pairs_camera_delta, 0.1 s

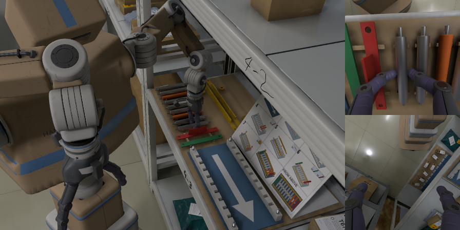R -154 170 725, -1 77 64, 67 -47 57, 126, tips 0 -74 146, 0 74 147. L 88 38 1551, 0 77 64, -31 -61 73, 20, tips 0 18 146, 0 -19 146. Base. Camera 1046, 0 -77 -64

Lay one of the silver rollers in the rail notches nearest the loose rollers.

R: position x=+0 y=+0 z=+0 rotation rx=-0.1 ry=+0.0 rz=+0.0 | L: position x=+0 y=+0 z=+0 rotation rx=-0.1 ry=+0.0 rz=+0.0 grip=+2 thumb thumb_x=+0 thumb_y=+2 thumb_z=+1 index index_x=+0 index_y=+0 index_z=+0 | base forward=+0 left=+0 turn_left=+0.0
